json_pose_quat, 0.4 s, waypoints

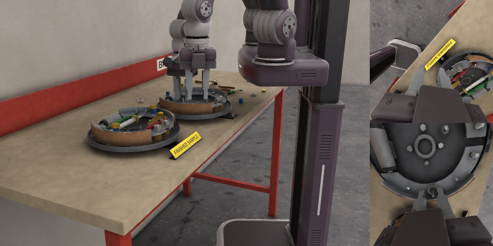R 352 123 939, 1 0 -100, -95 30 -1, 28. L 292 385 1013, 1 0 -100, 99 13 1, 32. Base. Camera 256 1376 1269, 7 -94 -32, -100 -6 -2
{"right": {"position": [0.352, 0.123, 0.939], "rotation": [0.002, -0.591, 0.807, -0.003], "gripper": 0.028}, "left": {"position": [0.292, 0.385, 1.013], "rotation": [0.005, 0.660, 0.751, 0.003], "gripper": 0.032}, "base": [0.000, 0.000, 0.000]}

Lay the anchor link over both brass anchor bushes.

{"right": {"position": [0.399, 0.063, 0.955], "rotation": [0.002, -0.640, 0.768, -0.002], "gripper": 0.040}, "left": {"position": [0.292, 0.384, 1.014], "rotation": [0.004, 0.660, 0.751, 0.003]}}
